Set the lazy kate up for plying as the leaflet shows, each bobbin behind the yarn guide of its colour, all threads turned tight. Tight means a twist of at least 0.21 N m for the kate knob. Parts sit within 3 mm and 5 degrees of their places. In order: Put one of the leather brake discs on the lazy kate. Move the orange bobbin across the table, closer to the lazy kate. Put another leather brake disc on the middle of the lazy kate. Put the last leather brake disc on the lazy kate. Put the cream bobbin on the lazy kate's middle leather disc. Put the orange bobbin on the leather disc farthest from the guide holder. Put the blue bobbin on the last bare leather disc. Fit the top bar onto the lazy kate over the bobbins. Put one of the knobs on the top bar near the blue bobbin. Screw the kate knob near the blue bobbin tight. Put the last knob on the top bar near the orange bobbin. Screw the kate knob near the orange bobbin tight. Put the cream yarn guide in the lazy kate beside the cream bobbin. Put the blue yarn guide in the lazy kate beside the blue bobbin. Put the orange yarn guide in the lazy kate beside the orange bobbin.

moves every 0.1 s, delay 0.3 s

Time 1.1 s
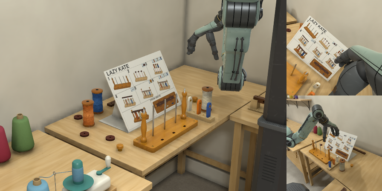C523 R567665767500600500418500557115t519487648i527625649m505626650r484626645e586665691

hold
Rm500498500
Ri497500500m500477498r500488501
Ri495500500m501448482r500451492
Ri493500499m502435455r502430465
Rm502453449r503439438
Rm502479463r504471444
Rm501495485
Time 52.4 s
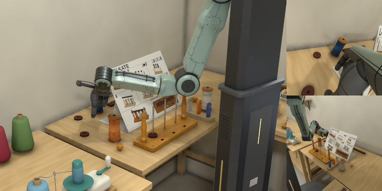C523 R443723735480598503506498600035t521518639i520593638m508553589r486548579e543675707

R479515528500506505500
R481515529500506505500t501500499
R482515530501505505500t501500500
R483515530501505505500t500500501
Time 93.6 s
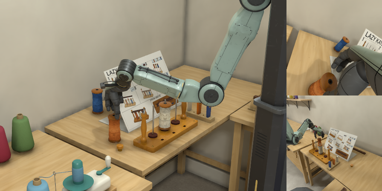C523 R467715716500600500465500594069t519512649i530600650m508600650r486549579e565674678

R500514500
R500508500
hold
hold
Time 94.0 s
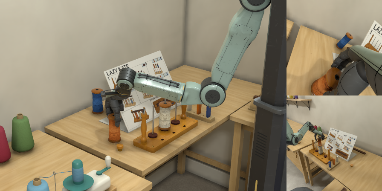C523 R467723716500600500465500594069t519512649i530600650m508600650r486549579e566674678

hold
Rt500503500i500497500m500496500
Rt500505500i500496500m500494500
Ri500496500
Rt500504500i500495500m500494500
Rt500504500i500495500m500494500
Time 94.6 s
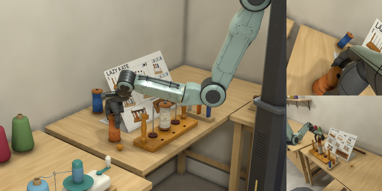C523 R467725716500600500465500594068t519513649i530599650m508599650r486549579e567675678

Rt500504500i500495500m500494500
Rt500504500i500495500m500494500
Rt500504500i500494500m500494500
Rt500504500i500494500m500494500
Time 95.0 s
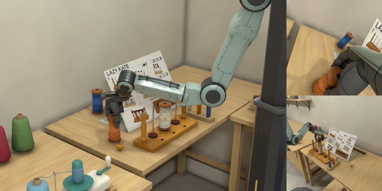C523 R467725716500600500465500594055t520518649i530593650m508591650r486549579e567675678

Rt500505500i500494500m500494500
Rt500499500i500494500m500499499
Rt500502500i500499500m500498499
Rt500507499i500498499m500497498r500500499
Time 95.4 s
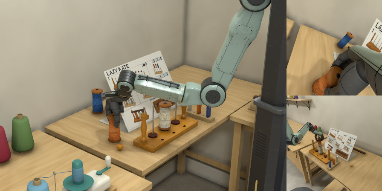C523 R467725716500600500465500594045t520522649i530586650m508585651r486549579e567675678

Rt501512498i500497499m500495499r500500496
R500495500t500509498i500497499m500496499
R500486500t500509499i499496499m500495499r500500496
R503475500r500500497
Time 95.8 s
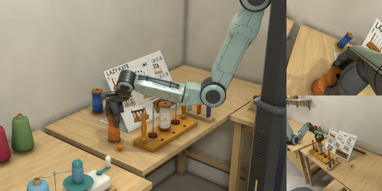C523 R467725716500600500465500594042t520522649i531584650m508583650r486549579e567675678

R509465500500498500500r500500497
R518460500500497500500t501510498i500495499r500501497
R528459501500497500500t501511498m499494498r500501497
R535460501500496500500t501512498r500501497
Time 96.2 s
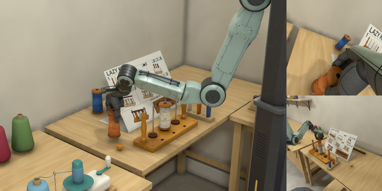C523 R468717716500600500465500594041t520523649i531584650m508582650r486549574e567675678

R537461500500496499500r500501497
R536461500500497499500i499494499r500501497
R536461500499497499500r500501498
R536461500499496499500
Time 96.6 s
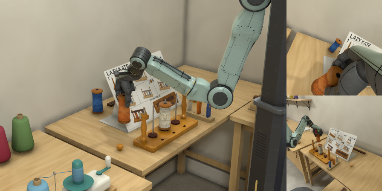C523 R481699716499600500460499592040t520524649i531584650m508582650r486550570e574677678

R536461500500496499500
R536468500500496499500
R535481500500496499500
R527498500500496499500
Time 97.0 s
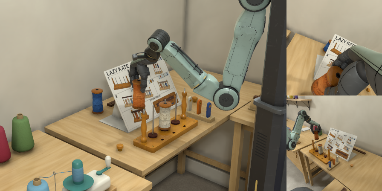C523 R497682716499600500455500589040t520524649i531584650m508582650r486551568e580678678

R513513500
R503517500
R500510500500500499500
hold
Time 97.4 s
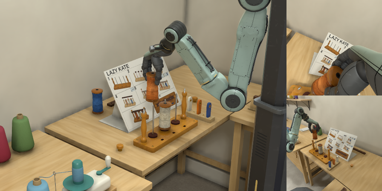C523 R509676716499600500450500586040t520524649i531584650m508582650r486551568e587679677

hold
hold
R501503501501500501500
R501508501
R501514501
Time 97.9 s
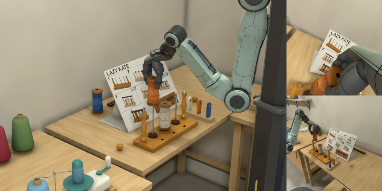C523 R510680716500600500450500586040t520524649i531584650m508582650r486551568e591679676

R501518500
R501528500
R500537500
R500543500501500501500
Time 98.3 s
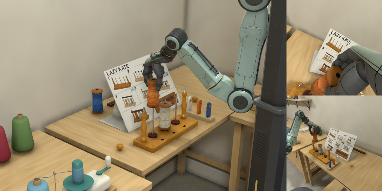C523 R510683716499600501450499586040t520524649i531584650m508582650r486551568e595679675

R500544500
R501542500i498494499m501495499r500501500
R501538500
R500528500
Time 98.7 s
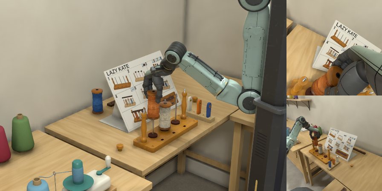C523 R510699716499600501450499586040t520523649i531584650m508582650r486551568e605679672

R500518500
R500508500
R500502500
hold
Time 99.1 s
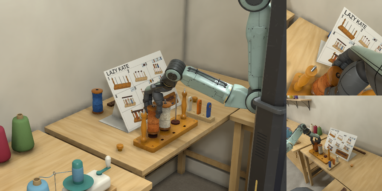C523 R510715716499600501450498586040t520523649i530584650m508582650r486552568e611678671

hold
Rt501509499i499495499m500496499
Rt500503500i500498500m500499500
Rt500499500i500501500m500501500
R500500500
Ri500501500m500501500
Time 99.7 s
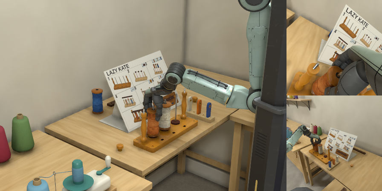C523 R510717716499600501450498586040t520523649i530584650m509582650r486552568e612678671

Rt500499500i500501500m500501500
Rt500497500i500503500m500503500
Rt500493500i500508500m500508500r500499503
Rt500492500i500510500m500512500r500499506
Rt500491500i500511500m500513500r500499506
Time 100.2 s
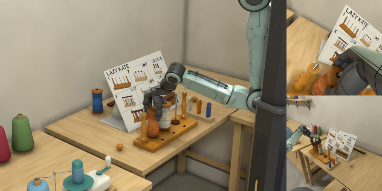C523 R510717716499600501450498586044t520521649i530586650m509584650r486552568e612678671

Rt500495500r500499506
Rt500498500r500498505
Rt500501500r500498505
hold
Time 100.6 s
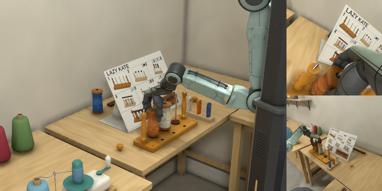C523 R510717716499600501450498586063t519513649i530596650m509595651r486551573e612678671

R500498500
R500491500r500500501
R500482500
R500472500500502500500
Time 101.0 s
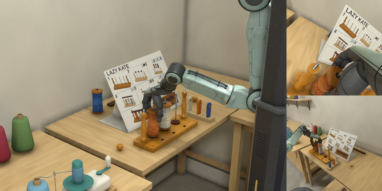C523 R510717716499600501450498586069t519512649i530599650m509600650r486549579e612678671

R500466500500504500500
R500463500499510499500
R499464500499515499500
R499472500500514499500
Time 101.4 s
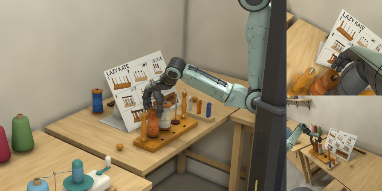C523 R510710716498600501451498587068t519512649i530599650m509600650r486549580e610679671

R499482500500510499500
R500491500
R501497500500502500500
hold
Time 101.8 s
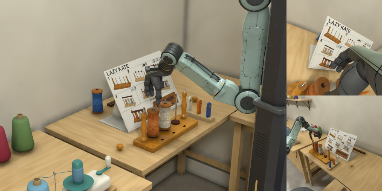C523 R510695716499600501467498594068t519512649i530600650m509600650r486549580e599679674

hold
B501500500
B507500500
B520500500
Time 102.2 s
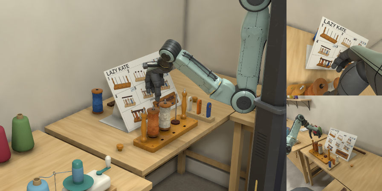C523 R510692716499600501472498596068t519512649i530600650m509600650r486549580e597679674

B533500500
B543500500
R497502503 B549500500
B550500500
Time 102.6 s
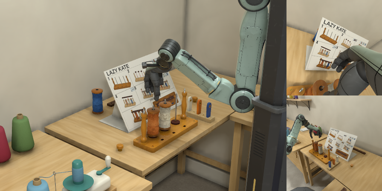C523 R509692718499600502472498596068t519512649i530600650m509600650r486549580e594679677

B546500501
B539500501
B528500500
B515500500
